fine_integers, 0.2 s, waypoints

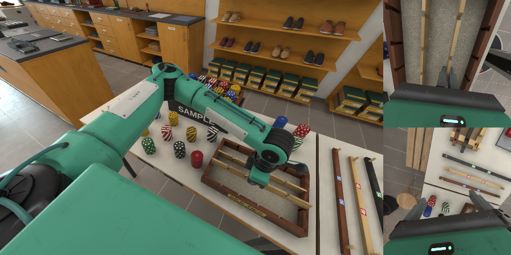R 703 -423 262, 0 1 -100, -92 -40 0, 110. L 402 -76 62, -1 -3 -100, -100 8 0, 5. Base. Camera 127 32 564, 61 29 -74, 43 -90 0
70320,-42264,26211,-26230,17209,96,11000,40217,-7648,6171,21091,-22909,310,540,0,0,0

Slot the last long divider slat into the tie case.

70343,-42224,26207,-26246,17217,86,11000,40223,-7584,5590,21169,-22971,173,40,-18,18,4
